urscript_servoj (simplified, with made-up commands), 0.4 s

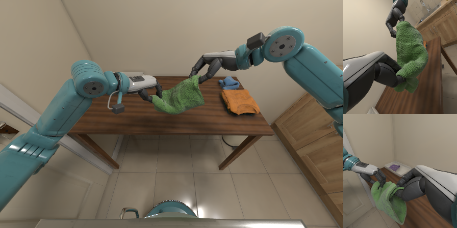R joints 79 47 -53 109 93 -60 45, 488 -77 1131, -24 62 -74, 91 42 5, 0, tips 16 42 123, 21 56 125, 4 55 124. L joints 56 34 -38 122 56 -71 13, 491 60 1053, 22 -26 -94, -60 72 -34, 1, tips 15 -41 123, 21 -58 126, 4 -56 124. Torso joints 299. Base. Head 0 49. Camera 149 0 1352, 66 0 -75, 0 -100 0
right: servoj([1.3716, 0.8231, -0.9214, 1.9023, 1.6202, -1.0530, 0.7796])
right: rq_move(255)
right: set_thumb([0.016, 0.042, 0.123])
right: set_index([0.021, 0.056, 0.125])
right: set_middle([0.004, 0.055, 0.124])
left: servoj([0.9691, 0.5848, -0.6583, 2.1324, 0.9702, -1.2472, 0.2269])
left: rq_move(252)
left: set_thumb([0.015, -0.041, 0.123])
left: set_index([0.021, -0.058, 0.126])
left: set_middle([0.004, -0.056, 0.124])
set_torso([0.299])
set_base([0.000, 0.000, 0.0000])
set_head([-0.0007, 0.8495])

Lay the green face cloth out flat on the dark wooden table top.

right: set_thumb([0.017, 0.056, 0.118])
right: set_index([0.020, 0.044, 0.120])
right: set_middle([0.005, 0.053, 0.123])
left: servoj([0.9670, 0.5852, -0.6593, 2.1325, 0.9683, -1.2457, 0.2266])
left: rq_move(212)
left: set_thumb([0.015, -0.030, 0.124])
left: set_index([0.021, -0.062, 0.125])
left: set_middle([0.004, -0.063, 0.125])
set_head([0.0012, 0.8501])
